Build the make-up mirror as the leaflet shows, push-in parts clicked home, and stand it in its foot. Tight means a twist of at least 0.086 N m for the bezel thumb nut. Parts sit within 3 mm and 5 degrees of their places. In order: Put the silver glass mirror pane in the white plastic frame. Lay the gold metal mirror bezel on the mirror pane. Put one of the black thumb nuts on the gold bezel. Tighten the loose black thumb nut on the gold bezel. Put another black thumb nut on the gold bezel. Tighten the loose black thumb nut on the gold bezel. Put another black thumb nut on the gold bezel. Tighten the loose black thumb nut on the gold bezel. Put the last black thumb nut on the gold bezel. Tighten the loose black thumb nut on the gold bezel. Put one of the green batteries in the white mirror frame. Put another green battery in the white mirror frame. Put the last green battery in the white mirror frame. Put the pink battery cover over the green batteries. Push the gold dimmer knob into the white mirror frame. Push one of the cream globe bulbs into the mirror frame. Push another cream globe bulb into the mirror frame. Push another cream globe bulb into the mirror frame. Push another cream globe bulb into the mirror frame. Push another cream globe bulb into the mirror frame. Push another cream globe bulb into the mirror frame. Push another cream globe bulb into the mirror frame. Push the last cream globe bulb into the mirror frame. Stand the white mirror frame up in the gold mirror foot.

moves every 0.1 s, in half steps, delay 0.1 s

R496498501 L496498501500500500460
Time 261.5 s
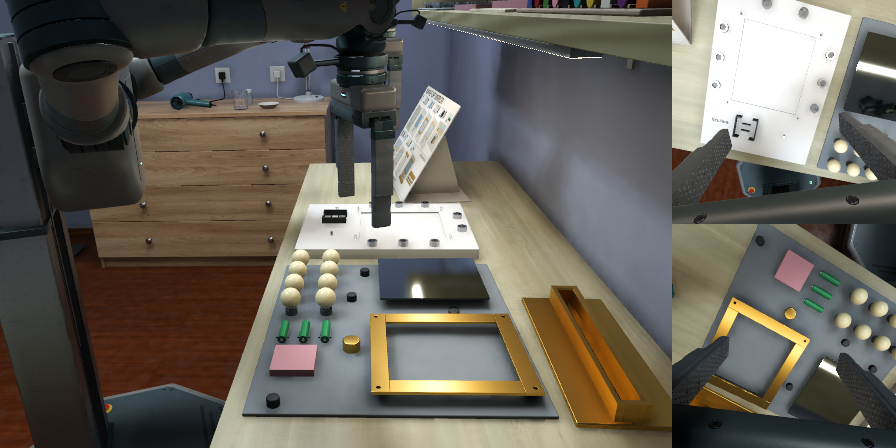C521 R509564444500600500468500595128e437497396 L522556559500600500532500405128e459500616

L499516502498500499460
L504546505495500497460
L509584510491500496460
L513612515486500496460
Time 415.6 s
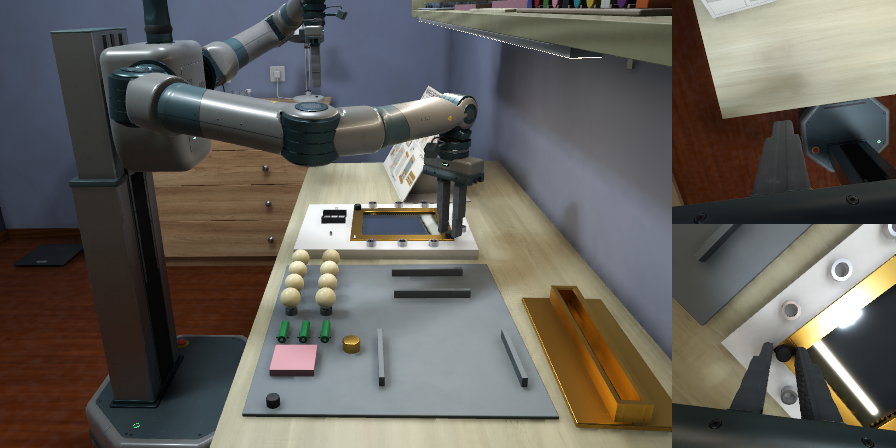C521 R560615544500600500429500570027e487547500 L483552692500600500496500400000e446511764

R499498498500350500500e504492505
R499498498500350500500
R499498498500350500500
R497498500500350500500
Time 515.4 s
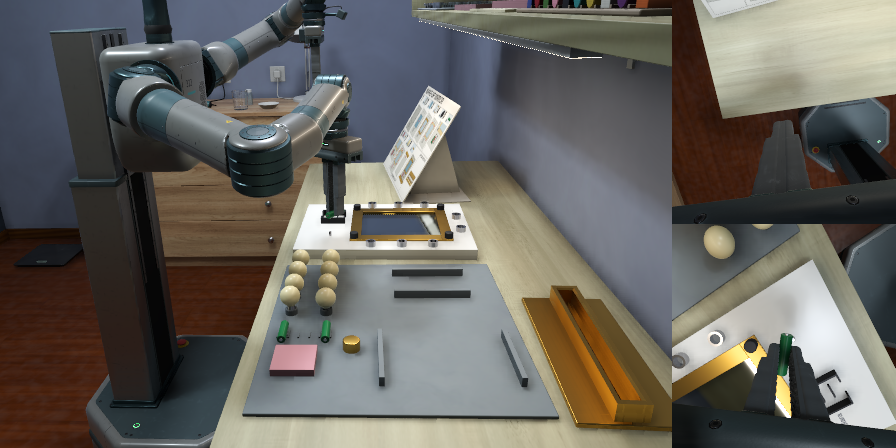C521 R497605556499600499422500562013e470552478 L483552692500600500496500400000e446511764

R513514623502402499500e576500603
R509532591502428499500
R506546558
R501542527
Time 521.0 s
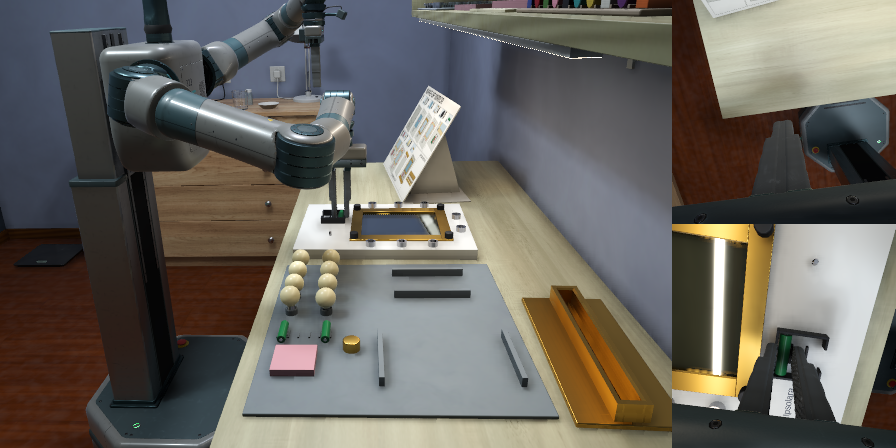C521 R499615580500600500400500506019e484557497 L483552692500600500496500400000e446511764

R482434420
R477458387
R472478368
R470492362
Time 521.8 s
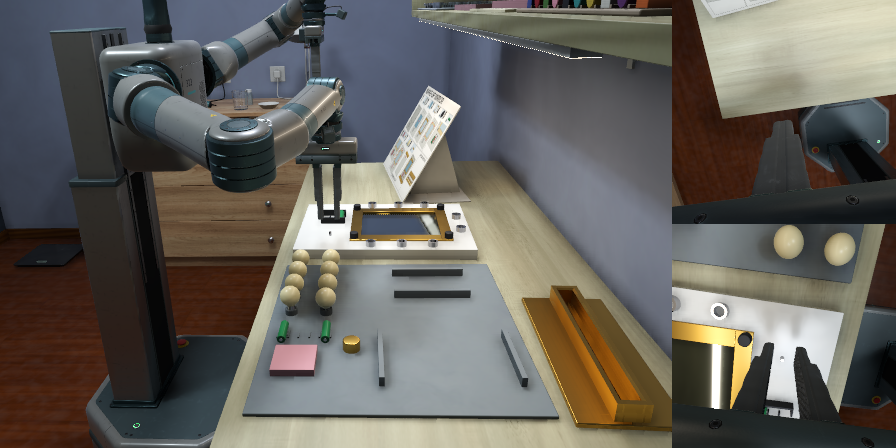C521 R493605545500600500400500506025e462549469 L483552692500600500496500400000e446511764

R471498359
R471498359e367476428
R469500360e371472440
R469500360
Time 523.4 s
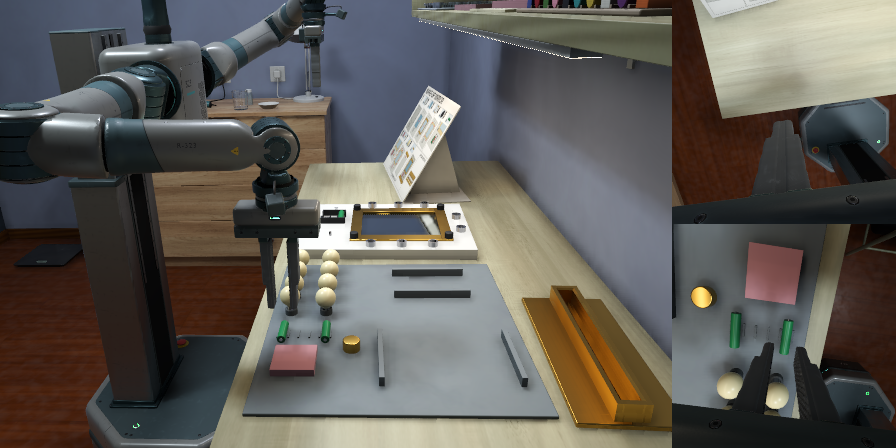C521 R476611457499600501400499504025e393536444 L483552692500600500496500400000e446512764

hold
R500506500
hold
hold
hold
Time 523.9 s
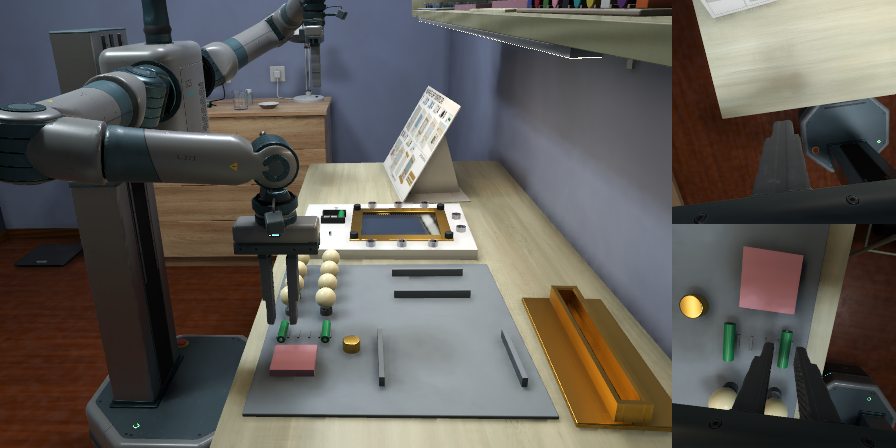C521 R476616456499600500400499505025e392536444 L483552692500600500496500400000e446512764

hold
R498498504
hold
R498498504
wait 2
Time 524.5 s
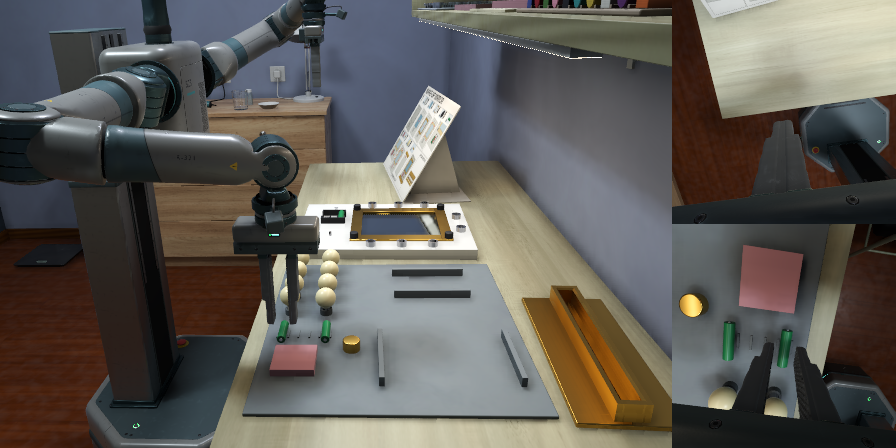C521 R476616456500600500400500505025e392536444 L483552692500600500496500400000e446512764

R497510502
R497520502499498498500
R497530502
R497528502
R498520501
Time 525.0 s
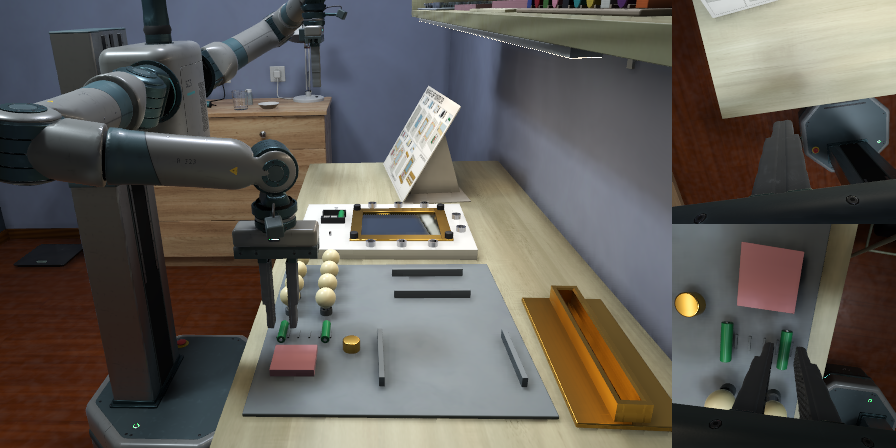C521 R475619457500600500400500504025e392537444 L483552692500600500496500400000e446512764

hold
hold
hold
R498498501500500500475
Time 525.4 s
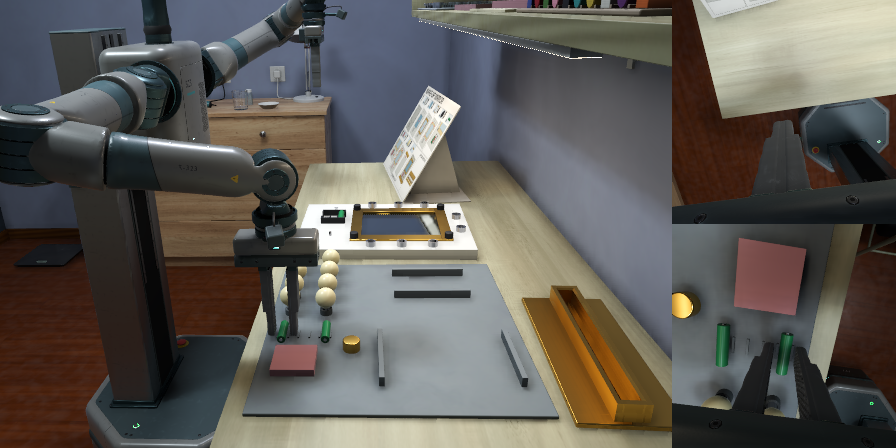C521 R475622457500600500400500504025e393537444 L483552692500600500496500400000e446512764

hold
hold
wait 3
R498468501
R498436504
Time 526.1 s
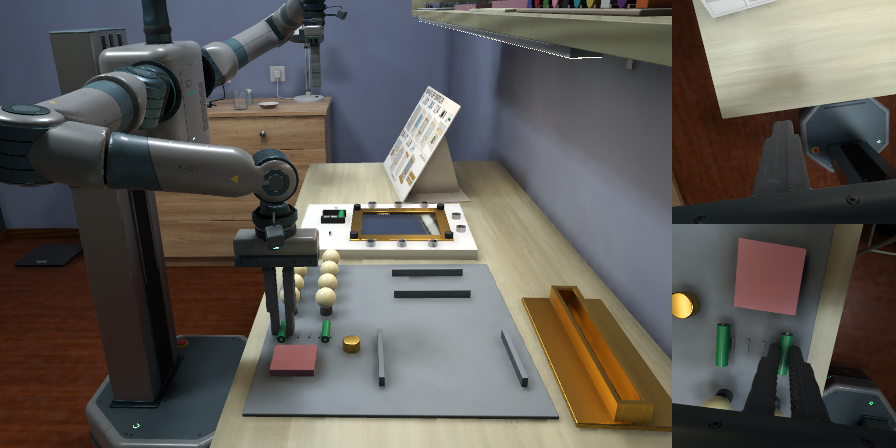C521 R475622457500600500400500504013e393537444 L483552692500600500496500400000e446512764

R500406523
R502400549
R507424585
R513456613
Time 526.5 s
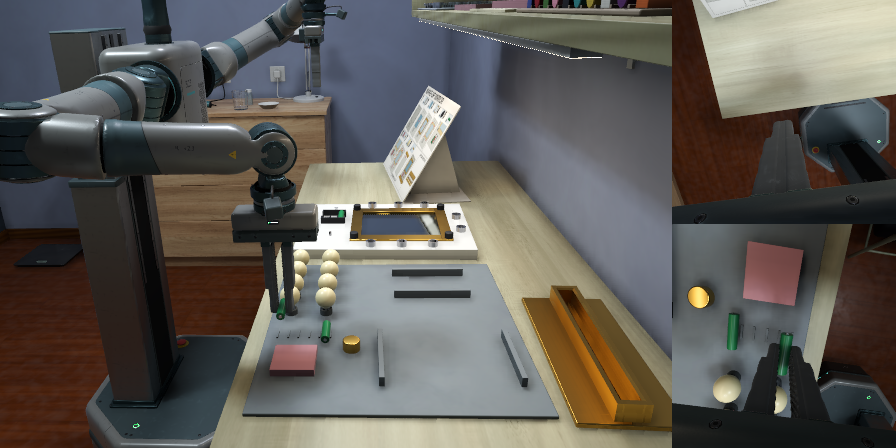C521 R476610459500600500400500504013e392536444 L483552692500600500496500400000e446512764

R514482635
R515494642e580518502
R516496644e588518506
R516498644503502500500e596516510
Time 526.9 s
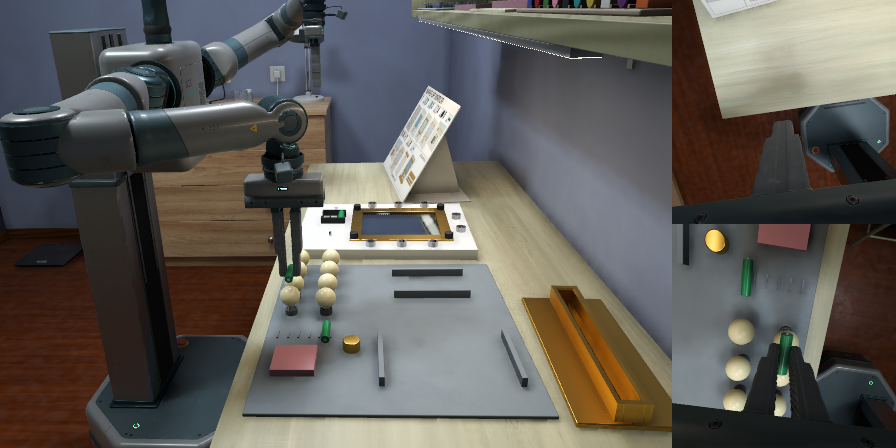C521 R478605479500600499400500504013e401538444 L483552692500600500496500400000e446512764

R516498644
R514498645
R514498645
R514498645
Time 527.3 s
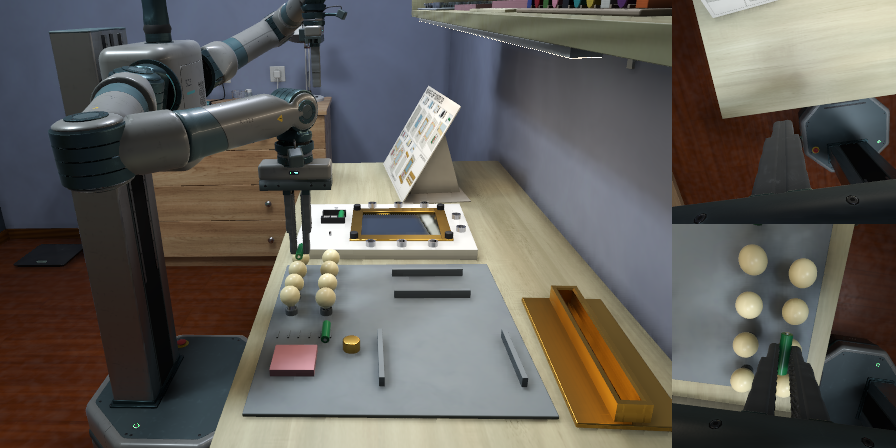C521 R481604503500600500400500505013e417541447 L483552692500600500496500400000e446511764

R516498644
R515498642e641518564
R515498642500502500500e642520575
R515498642e640516582
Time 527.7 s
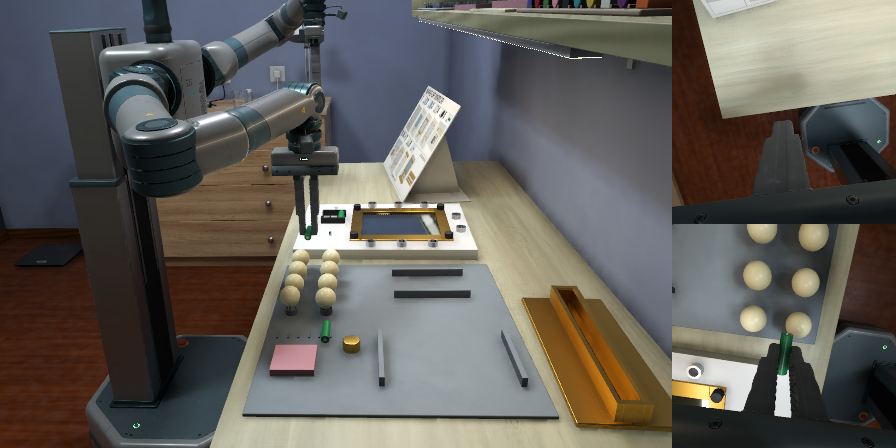C521 R484604526500600500400500505013e439545454 L483552692500600500496500400000e446511764

R516498644
R514500645
R514498645
R515498642
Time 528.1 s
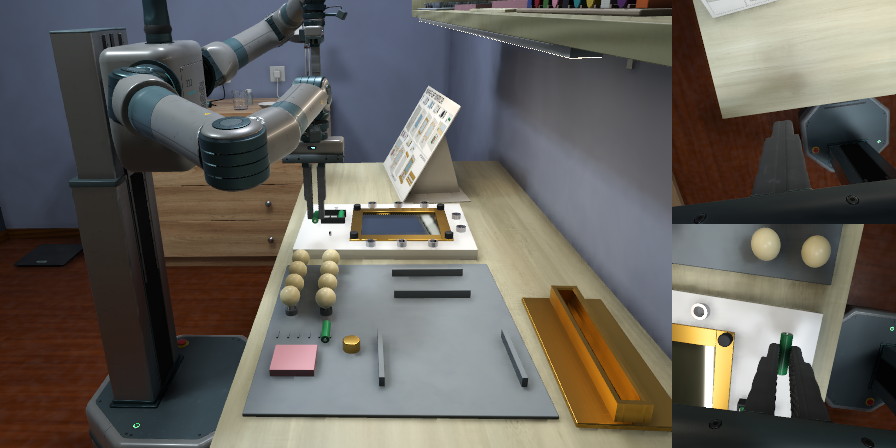C521 R486605550500600499400500506013e462548470 L483552692500600500496500400000e446511764

R515504639502502499500
R513514633
R509534601
R506548564
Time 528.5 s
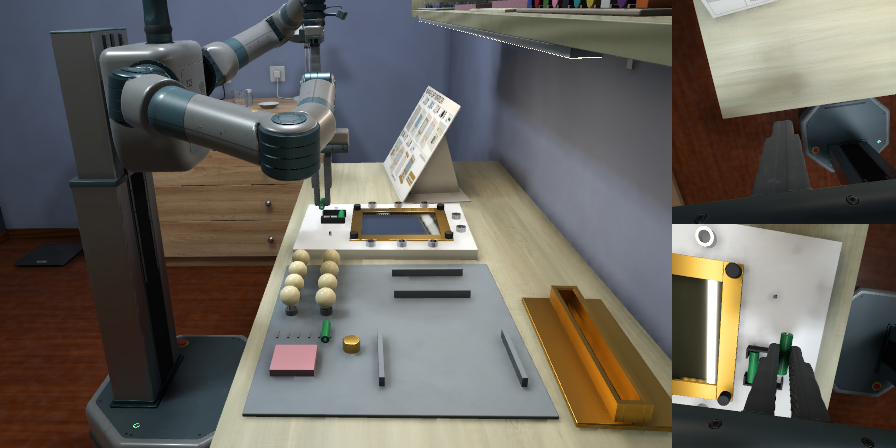C521 R489605573500600499400500506013e481550490 L483552692500600500496500400000e446511764

R502542529
hold
hold
hold
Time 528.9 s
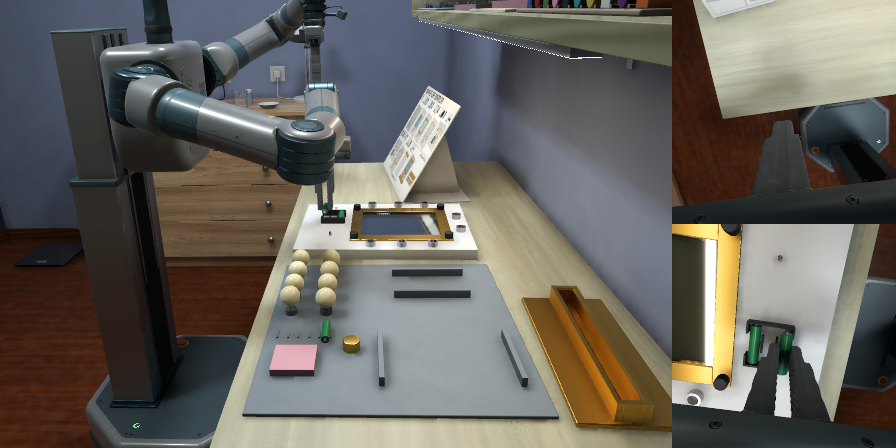C521 R490612581500600500400500507013e485555497 L483552692500600500496500400000e446511764

hold
hold
hold
R498500494
hold
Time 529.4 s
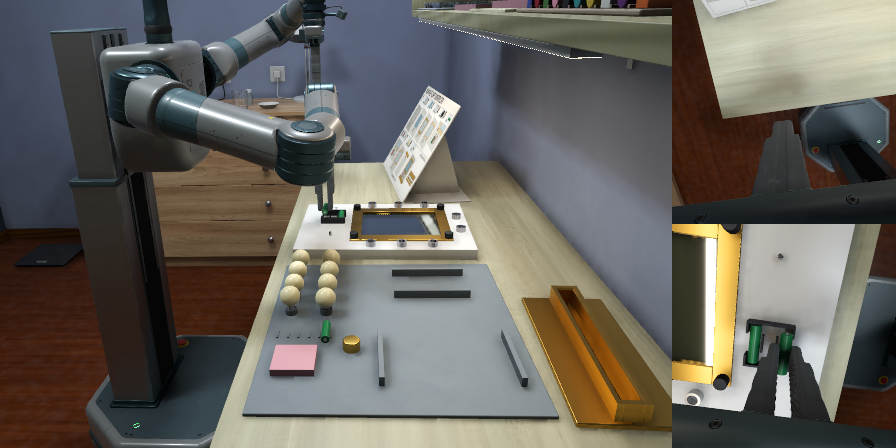C521 R490612581500600500400500507013e484555497 L483552692500600500496500400000e446511764

hold
hold
hold
R499506498
R500514500
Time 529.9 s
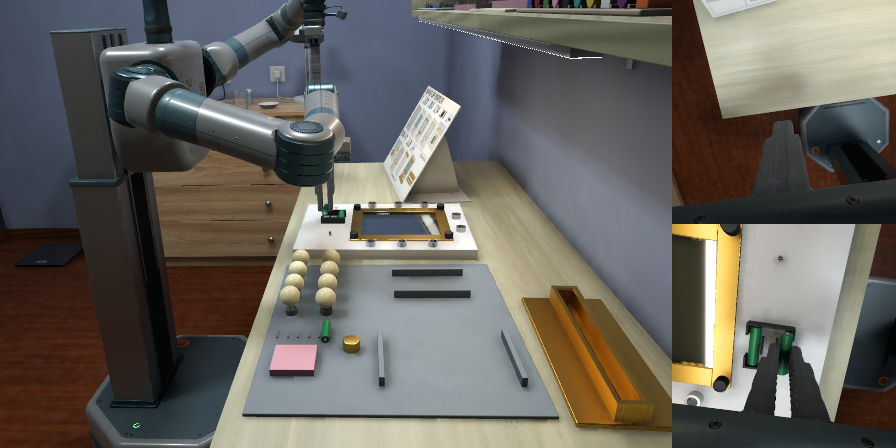C521 R490612581500600500400500507013e484556497 L483552692500600500496500400000e446511764

R500522500
R498522501
R497520500
R499518498
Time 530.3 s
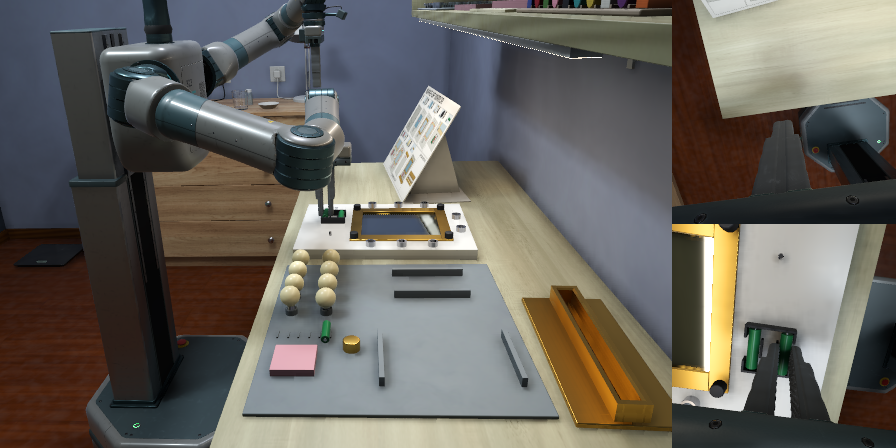C521 R490616581500600500400500507013e484557497 L483552692500600500496500400000e446511764

hold
hold
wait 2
R497514500
R497520500
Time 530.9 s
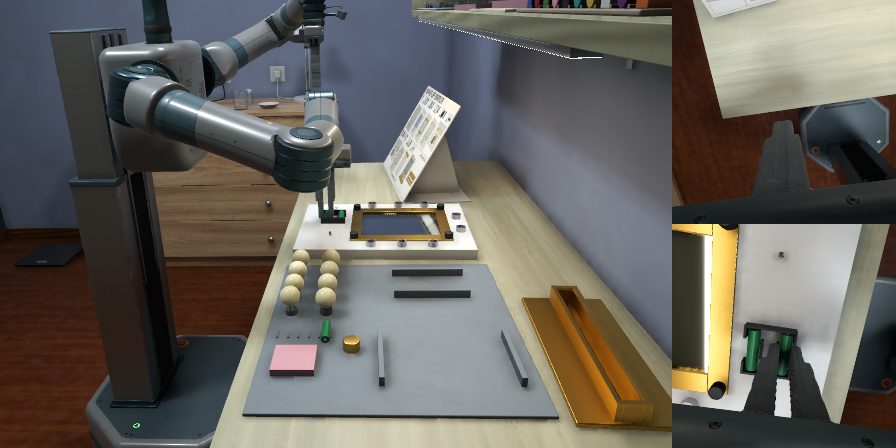C521 R490617581501600500400501506013e484558497 L482552692500600500496500400000e446512764

R497524500
R499528498
R498530497
hold
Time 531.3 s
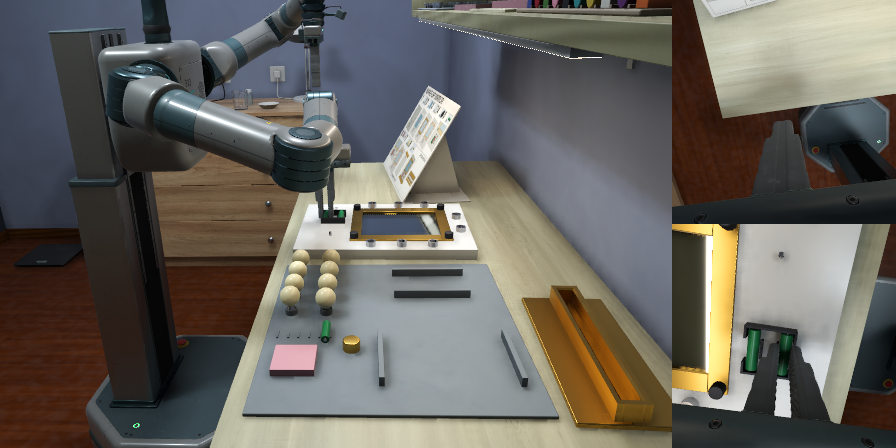C521 R490617581502600500400502506013e484559497 L482552692500600500496500400000e446511764

hold
hold
R496532498
R497534500
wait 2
R497536500
hold
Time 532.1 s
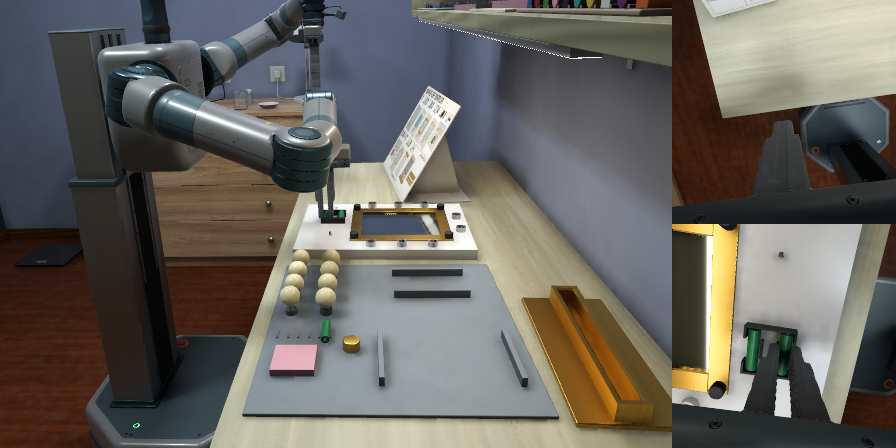C521 R490617581502600500400502506013e484559497 L482552692500600500496500400000e446512764

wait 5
R499502498
hold
hold
R497504500501500502510
hold
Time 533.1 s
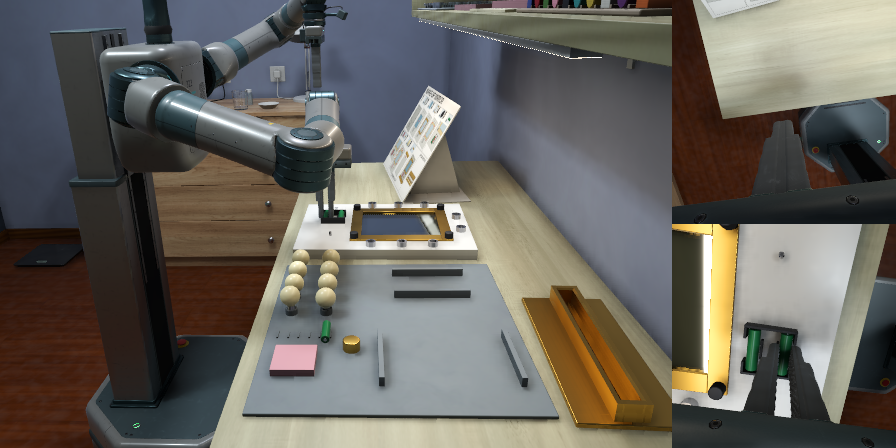C521 R490617581500600500400500506013e484559497 L483552692500600500496500400000e446512764

hold
hold
R499504498
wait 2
R499488498
R499476498500500500478
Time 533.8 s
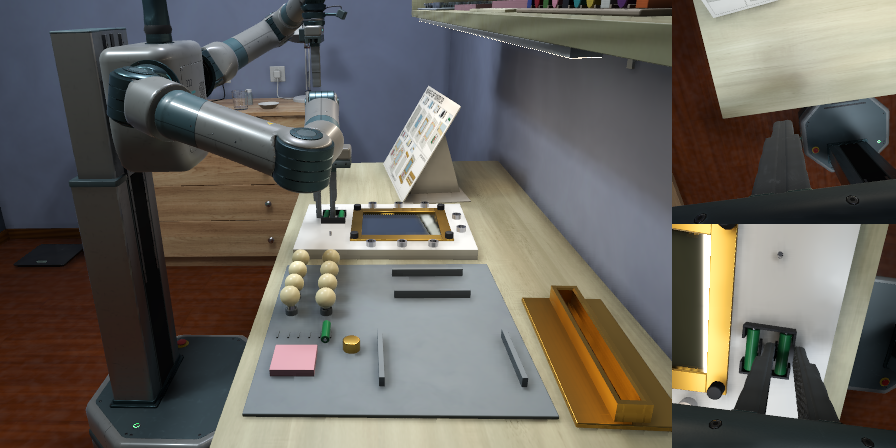C521 R490617581500600500400500506023e484559497 L483552692500600500496500400000e446511764

R499474498
hold
hold
hold
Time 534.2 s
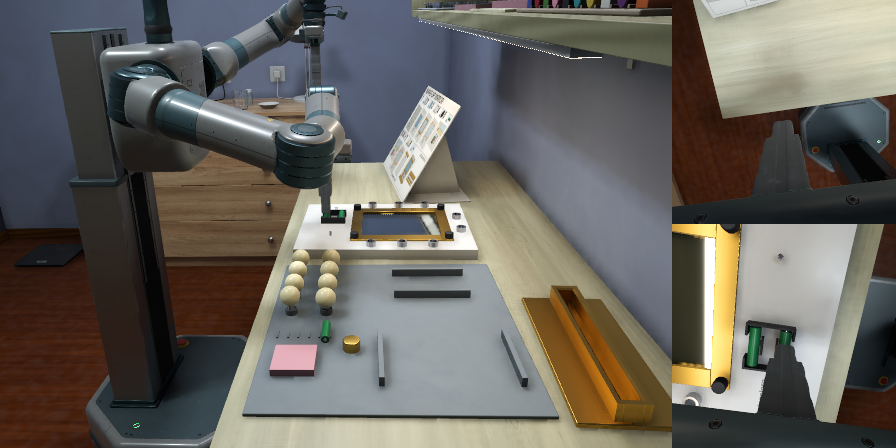C521 R490614581500600500400500506000e484557497 L483552692500600500496500400000e446511764

R499504498
R499508498
R499512498
R499512498
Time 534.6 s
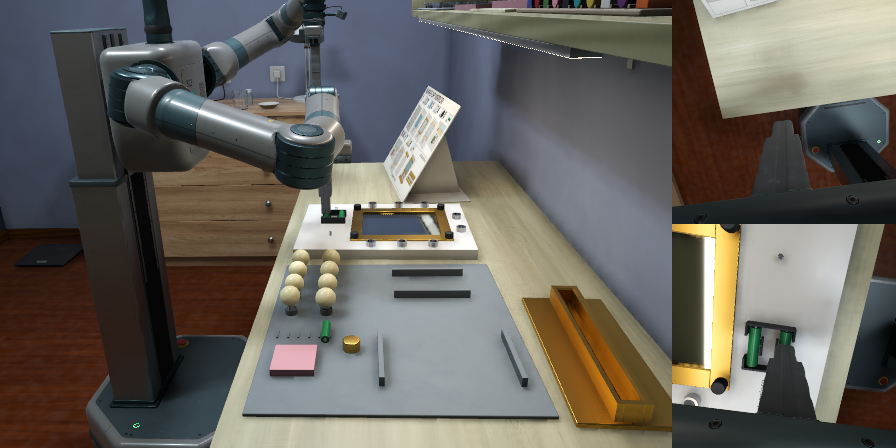C521 R490614581500600500400500506000e484557497 L483552692500600500496500400000e446511764

hold
hold
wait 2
R499502498
hold
